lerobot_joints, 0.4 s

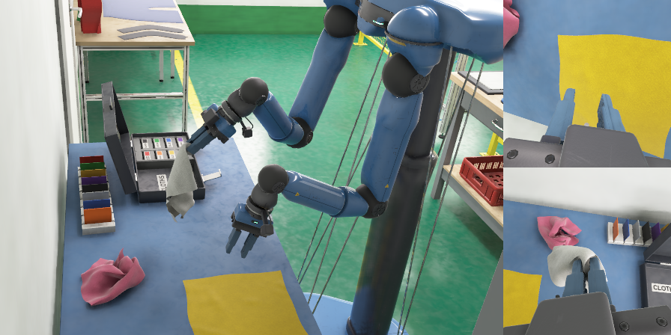R joints -40 25 112 -27 -98 7, 573 59 345, 71 0 -70, 23 -94 24, 9. L joints 8 -2 119 3 -98 -106, 478 261 148, 34 -1 -94, -93 14 -34, 32. Torso joints 745. Base. Camera 792 1448 1102, -23 -83 -50, -97 23 8
{"right_j1.pos": -39.5, "right_j2.pos": 25.2, "right_j3.pos": 111.5, "right_j4.pos": -27.4, "right_j5.pos": -97.8, "right_j6.pos": 6.5, "right_grip.pos": 9, "left_j1.pos": 8.4, "left_j2.pos": -1.7, "left_j3.pos": 119.0, "left_j4.pos": 3.4, "left_j5.pos": -97.6, "left_j6.pos": -105.8, "left_grip.pos": 34, "t1.pos": 744.9, "forward.pos": 0.0, "left.pos": 0.0, "turn_left.pos": 0.0}

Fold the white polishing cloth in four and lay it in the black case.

{"right_j1.pos": -42.0, "right_j2.pos": 26.5, "right_j3.pos": 107.9, "right_j4.pos": -28.5, "right_j5.pos": -96.6, "right_j6.pos": 3.6, "right_grip.pos": 6, "left_j1.pos": 12.0, "left_j2.pos": -2.1, "left_j3.pos": 118.1, "left_j4.pos": 4.1, "left_j5.pos": -96.5, "left_j6.pos": -110.9, "left_grip.pos": 34, "t1.pos": 744.9, "forward.pos": 0.0, "left.pos": -0.1, "turn_left.pos": 0.0}
